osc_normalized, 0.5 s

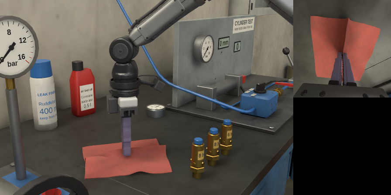R 428 206 21, 0 0 -100, -79 61 0, 2. Camera -49 746 361, 59 -76 -28, -79 -61 0

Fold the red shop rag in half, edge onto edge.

[0.169, -0.137, 0.354, 0.000, 0.000, 0.000, 0.91]
